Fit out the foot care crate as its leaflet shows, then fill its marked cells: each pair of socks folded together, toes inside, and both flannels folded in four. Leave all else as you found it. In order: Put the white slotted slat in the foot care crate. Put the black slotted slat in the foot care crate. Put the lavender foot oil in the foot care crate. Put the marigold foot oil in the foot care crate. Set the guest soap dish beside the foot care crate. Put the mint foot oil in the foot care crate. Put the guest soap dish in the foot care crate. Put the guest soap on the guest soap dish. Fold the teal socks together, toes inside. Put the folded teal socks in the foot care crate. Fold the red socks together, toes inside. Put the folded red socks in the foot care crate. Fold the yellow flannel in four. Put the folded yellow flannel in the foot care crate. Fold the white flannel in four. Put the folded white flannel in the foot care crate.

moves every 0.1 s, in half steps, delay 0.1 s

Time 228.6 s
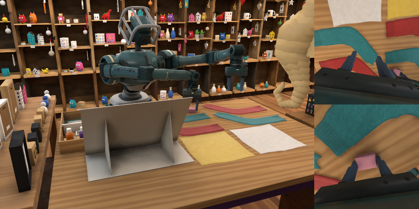C519 R552639614500600500400500508052e485574582 L608599583500599483400500503056e591566662

R489448492
R486452490
R475456483500498500500
R462464475
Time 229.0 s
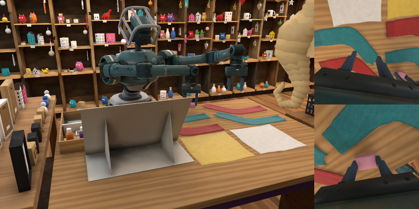C519 R549629612500600500400500508052e481568578 L608599583500599483400500503056e591566662

R444472466500496502500
R431480460500494502500
R424484455500492500500
R422484453500492500500
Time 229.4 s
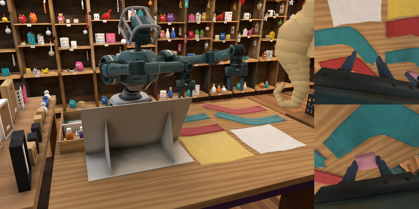C519 R537623605500600500400500505052e469564568 L608599583500599483400500503056e591566662

R420484451500494502500
R420486451500494502500
R420486451500494502500
R420486451500492502500
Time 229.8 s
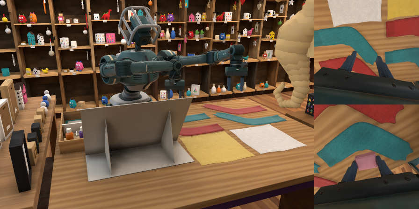C519 R520620594500600500400500500052e451563558 L608599583500599483400500503056e591566662

R420486451500492500500
R420486453500494500500
R420486453500494502500
R420486451500494502500
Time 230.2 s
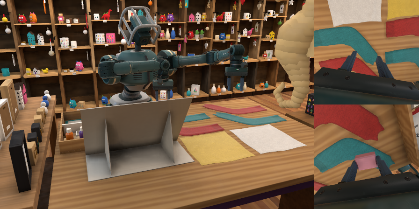C519 R503617584500600500400500495052e432563554 L608599583500599483400500503056e591566662

R420486451500494500500
R420488451500492500500
R420490451500492502500
R422494451500492502500
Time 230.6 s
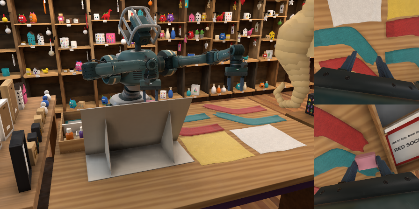C519 R488615575501600500400501490052e416564553 L608599583500599483400500503056e591566662

R422498449500492500500
R421500447500494500500e413510525
R422500449500494502500
R422498449500492502500
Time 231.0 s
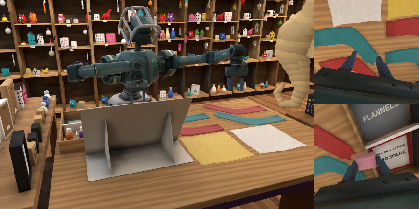C519 R470614563500600500401500484052e393567559 L608599583500599483400500503056e591566662

R422500449500492500500
R421500447500492500500
R421500447498492500500
R421500447498492500500
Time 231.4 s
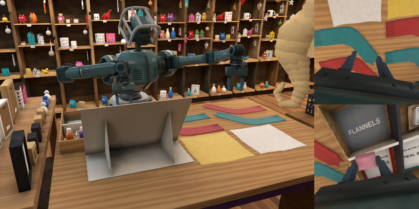C519 R453614552500600500402500478052e378572566 L608599583500599483400500503056e591566662

R422500449500492500500
R422500449500494500500
R422500449500494500500
R424500449500492500500
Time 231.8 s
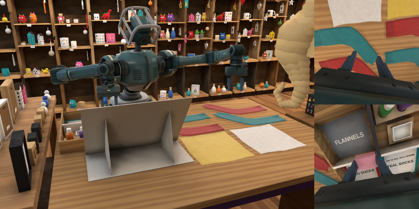C519 R437614541501600500404500473052e369575574 L608599583500599483400500503056e591566662

R424502451500492502500
R428504454498492502500
R437510459498494500500
R446518466
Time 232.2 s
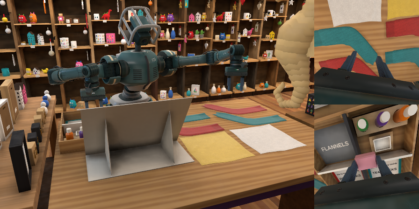C519 R421615531500600500405500467052e365576578 L608599583500599483400500503056e591566662

R456524474
R463528481
R474530486
R480528489
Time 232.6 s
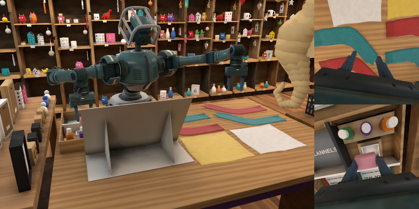C519 R413619526500600500406500467052e363577581 L608599583500599483400500503056e591566662

R489526494
R495524497
R500522498
R500520500
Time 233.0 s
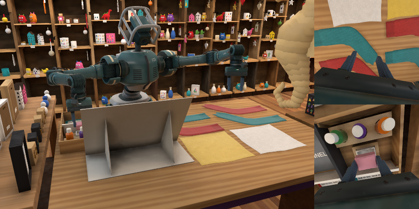C519 R410626524500600500406500467052e362578582 L608599583500599483400500503056e591566662

R500514500
hold
hold
hold
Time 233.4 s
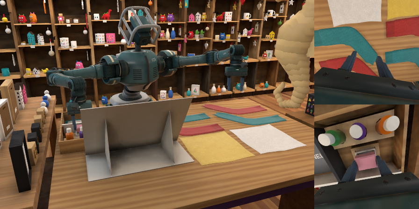C519 R410628524500600500406500467052e362578582 L608599583500599483400500503056e591566662

hold
R502502500
R502504500
R500506500
R500506500
hold
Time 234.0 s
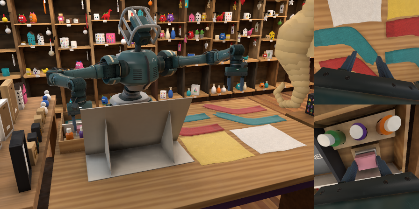C519 R410629524500600500406500467052e362578582 L608599583500599483400500503056e591566662

R500504500
R500506500
R500506500
R500504500
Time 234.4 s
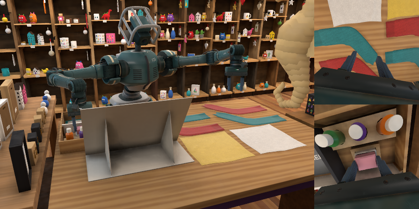C519 R410630524500600500406500467052e362578582 L608599583500599483400500503056e591566662

R500504500
R500506500
R500506500
R500500500
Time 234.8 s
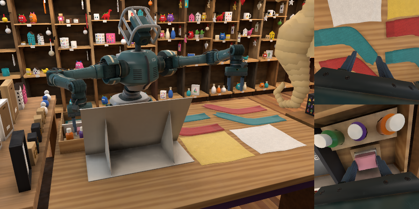C519 R410631524500600499406500467052e362578582 L608599583500599483400500503056e591566662

hold
hold
R500498500
hold
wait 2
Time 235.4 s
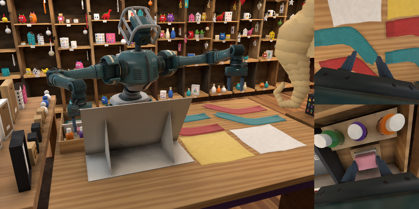C519 R410631524500600500406500467052e362578582 L608599583500599483400500503056e591566662

R500502500
R500504500
R500504500
R500506500
hold
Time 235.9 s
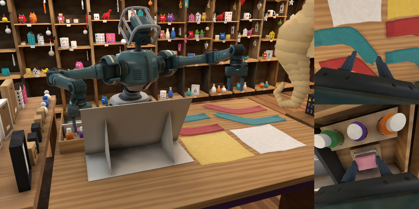C519 R410632524500600500406500467052e362578582 L608599583500599483400500503056e591566662

R500504500
R500504500
R500506500
R500504500
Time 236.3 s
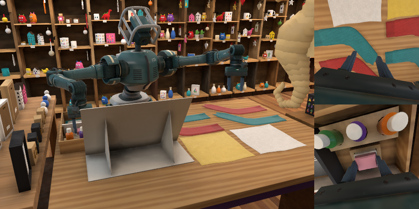C519 R410633524500600500406500467052e362578582 L608599583500599483400500503056e591566662

R500504500
R500504500
R500506500
hold
R500500500
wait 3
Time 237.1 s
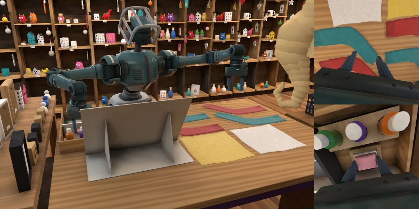C519 R410633524500600500406500467052e362578582 L608599583500599483400500503056e591566662

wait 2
R500500500500500500512
R500496500
R500480500
R500462500
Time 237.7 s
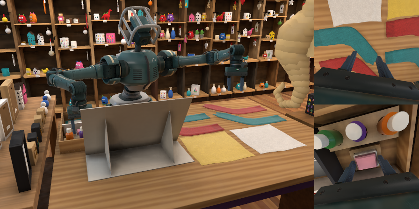C519 R410631524500600500406500467064e362578582 L608599583500599483400500503056e591566662

R500454500
R500452500
R500452500
R500454502
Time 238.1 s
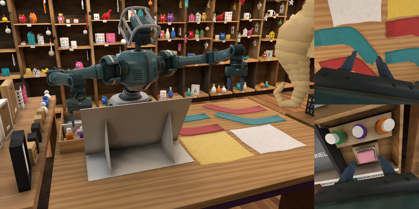C519 R410621524500600499406500467064e362578581 L608599583500599483400500503056e591566662

R500470502
R500490500
hold
hold
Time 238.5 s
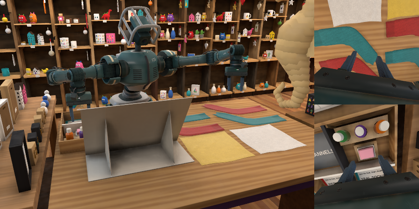C519 R410618524500600499406500467064e363577581 L608599583500599483400500503056e591566662

R514494512500486500496
R528486524500472500492
R535482529500466500500
R533482529500466500497
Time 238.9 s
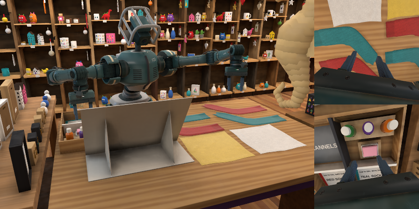C519 R415615528500600499412499452056e363577580 L608599583500599483400500503056e591566662

R533482529502466500500
R535482531502464500496
R535484529500464500500
R534488527500466500500
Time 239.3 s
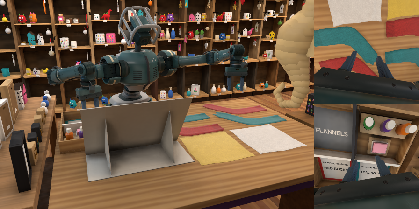C519 R422612534500600500427500431049e364576579 L608599583500599483400500503056e591566662

R536492525502466500500
R538494523502466500500
R537498521500466500500
R537500519500466500500
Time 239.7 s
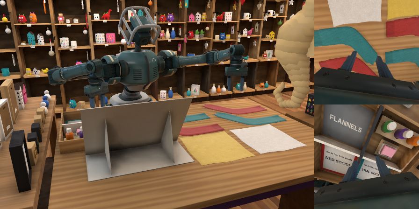C519 R430610539500600500447500415049e367576576 L608599583500599483400500503056e591566662

R539500518500466500500
R539500518500466498500
R539500518500466498500e518490485
R539500518500466500500
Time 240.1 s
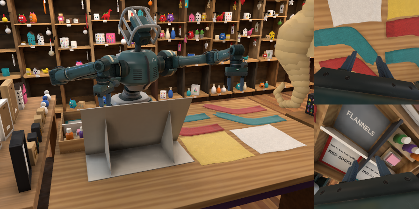C519 R438610543500600500470500405049e371575572 L608599583500599483400500503056e591566662

R539500518500466500500
R539500520500466500500
R537500519500466500500
R539500518500466500500
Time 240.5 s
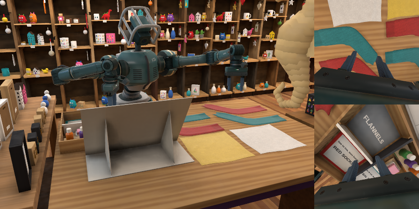C519 R446610547500600499494499400049e376574568 L608599583500599483400500503056e591566662

R539500518502466500500
R539500518502466500497
R537500519500466500500
R539500520500466498500
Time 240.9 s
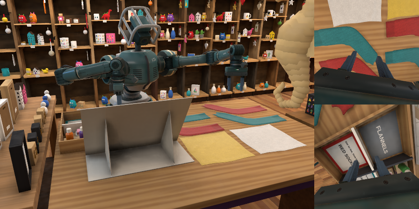C519 R454610551499600500520500402046e382573563 L608599583500599483400500503056e591566662

R539500520500466498500
R539500518500466500500
R539500518500468500500e536492483
R539500518500468500500e534488485
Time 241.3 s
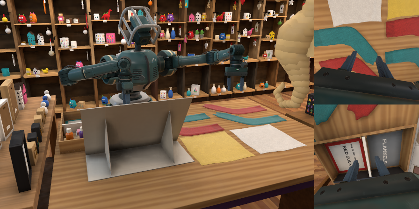C519 R461610555500600500541500409046e387573560 L608599583500599483400500503056e591566662

R537500519500466500500
R535500517500468500500
R524500511500480500500
hold
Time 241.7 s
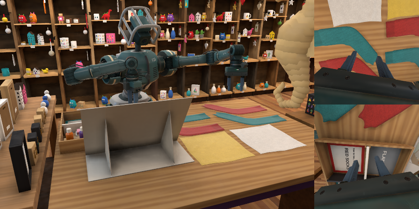C519 R469610559500600500560500420046e395571557 L608599583500599483400500503056e591566662

R500500500
hold
hold
R500490500e498490500 L500490500e500490500
R500474500e498474500 L500474500e500474500
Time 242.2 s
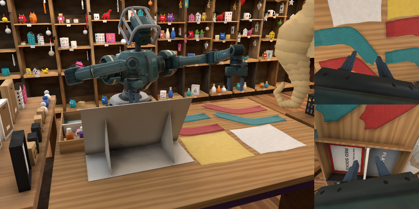C519 R469610559500600500561500421046e396570557 L608599583500599483400500503056e591565662

R500458500e498460500 L500456500e500460500
R500448500e500452500 L500448500e500452498
R500444500e500450500 L500446500e498448498
R500452500e500456500 L500454500e500454500
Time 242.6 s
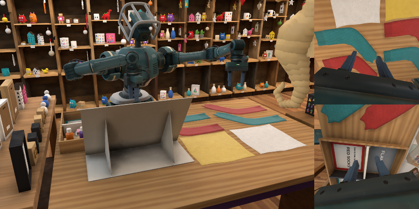C519 R470601559500600500561500421046e396560557 L608589583500599483400500503056e590556661

R500462500e498460500 L500460500e500460500
R500470500e496464501 L500470500e502466502
Re496478501 L500484500e502478502
hold
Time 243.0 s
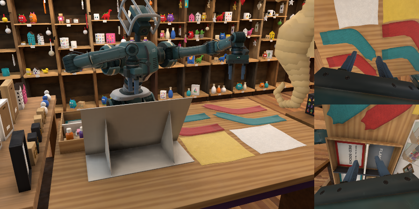C519 R469593559500600500561500421046e396553557 L608581583500599483400500503056e591549662

hold
hold
hold
hold
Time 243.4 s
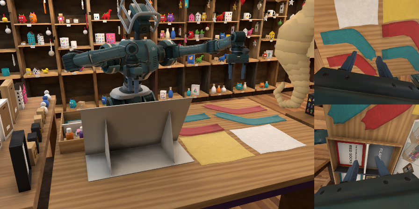C519 R469593559500600500561500421046e396553557 L608581583500599483400500503056e591549662

B500502499
B501506497
B502511494
B503516491
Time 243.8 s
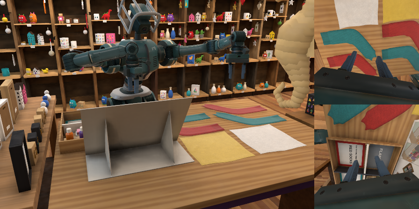C519 R470593560500600500561500420046e397553558 L609581583500599483400500504056e593549662

B504520489
B504524487
B505528485
B505531483
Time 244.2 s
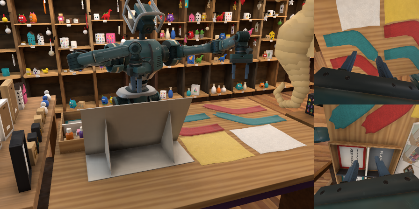C519 R474593562500600500558500419046e401553563 L614581582499599483400500506056e599549661

B506533482
B507535481
B507537480
B507538479
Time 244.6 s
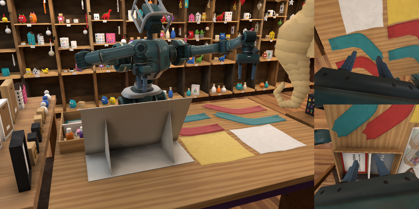C519 R482593568500600500553500415046e410553574 L623581579498599483401500512056e615549658

B507539479
B507538479
B507537479
B507536480
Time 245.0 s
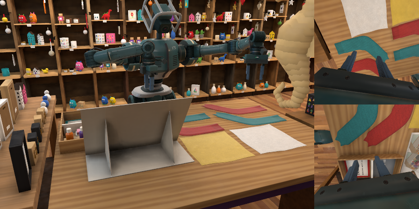C519 R490593572500600500549500413046e417553581 L631581576497599483402500518056e626549656

B506534482
B505531483
B505528484
B505525486
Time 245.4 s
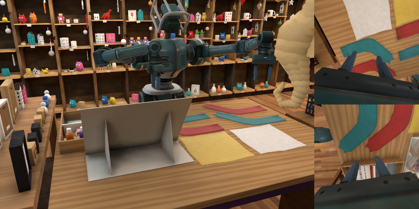C519 R499593577500600500543500410046e428553591 L640581572496599484403500524056e641549652

B504521489
B503516492
B502511494
B501507496
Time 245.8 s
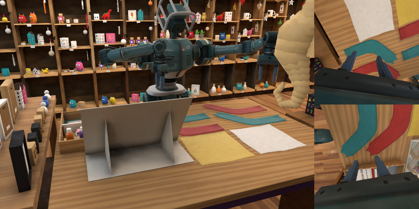C519 R504593579499600500540500409046e433553595 L645581569496599484404500527056e647549650

hold
hold
hold
hold
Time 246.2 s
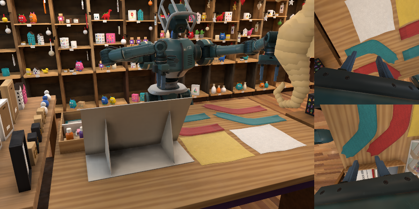C519 R505593579500600500540500408046e433553595 L645581569496599484404500527056e648549649

hold
R533512507500494500500 L511520506502492500497
R569524514500488500500 L522540513504484499500
R588530517500484500500 L530554514506480501500
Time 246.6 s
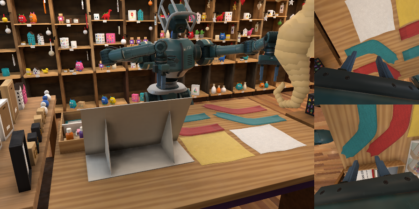C519 R509595580500600500543500410046e439554592 L647584570497599485403500524053e649550651

R586530518500484500500 L528552514506480501500
R583530516500486500500 L526548514506480501500
R584530518500486500500 L527548516506480499497
R584530518500486498500 L528550514506480499500
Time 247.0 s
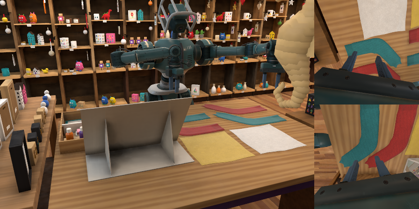C519 R525600584499600500551500414046e451555586 L652593573498599488401499511053e650554652

R582530518500484498500e576504483 L526550514506482499500
R581530516500484500500 L526550514506482501500
R583528516500486500500 L526550514504480501497
R584530518500486498500 L526550514504480499500
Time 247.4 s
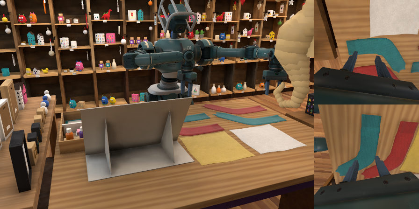C519 R545607588499600500562501421046e473557581 L658605576499600493400499495047e652559654

R584530518500486498500 L527548516506480499500
R584528518500484498500 L526548514506480501500
R584528518500484500500 L524548515506480501500
R584530518500484500500 L522544513506484499500
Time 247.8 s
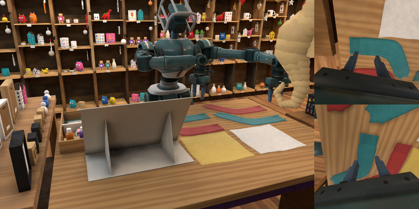C519 R563613592500600500570500429046e491560582 L664616579499600497402499480047e652563655

R581530516500486498500 L520540511504486499497
R579530516500486498500 L517538508502488500500
R575530515500486498497 L515536508502492500500
R563530513500490498500 L511528504502496500500
